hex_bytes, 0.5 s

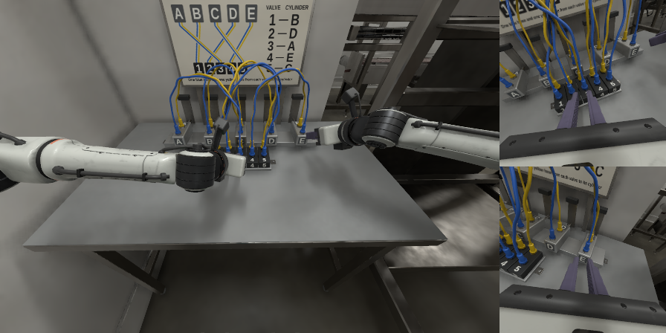R 222 316 503, -17 56 81, 97 -6 24, 21. L -54 343 415, 14 56 82, 98 6 -21, 21. Base. Head 0 43. Camera 435, 0 68 73, 100 0 0

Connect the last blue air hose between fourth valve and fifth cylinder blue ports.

62B78E5E7ADE37349BD6F6B81B463E527374B75D6F800800800800800
